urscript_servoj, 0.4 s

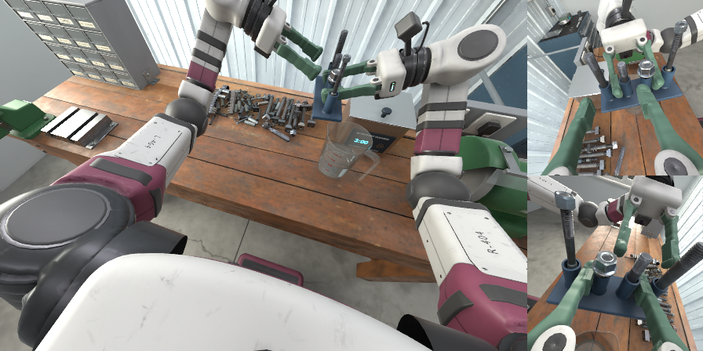R joints 59 18 68 -90 97 -55, 500 -7 279, -9 93 -36, 99 10 0, 53. L joints 64 25 68 -95 96 -47, 533 42 305, 9 -88 -47, -99 -10 0, 63. Torso joints 733. Camera 116 20 505, 48 15 -86, 30 -95 0
servoj([1.0233, 0.3058, 1.1866, -1.5649, 1.6885, -0.9673]) # right
rq_move(120) # right
servoj([1.1117, 0.4292, 1.1804, -1.6546, 1.6750, -0.8230]) # left
rq_move(94) # left
set_torso([0.733])

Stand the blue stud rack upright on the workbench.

servoj([1.0238, 0.3092, 1.1946, -1.5605, 1.6888, -0.9607]) # right
rq_move(143) # right
servoj([1.1006, 0.4036, 1.1882, -1.6782, 1.6646, -0.8261]) # left
